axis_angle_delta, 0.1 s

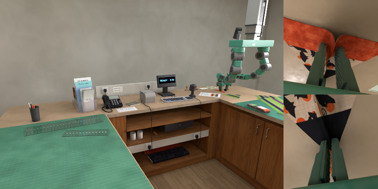R 420 -154 -2, 1 21 -98, 100 -2 0, 6. L 422 -41 0, 0 -21 -98, 100 -2 1, 18. Base. Camera -1545 2276 688, 87 -43 -26, -44 -90 0

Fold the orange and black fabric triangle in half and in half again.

right position: -0.4 0.0 -0.4; rotation: -0.08 0.99 0.09 0.5; gripper: 0.6
left position: -0.3 0.2 -0.6; rotation: 0.45 0.89 0.08 0.5; gripper: 1.0
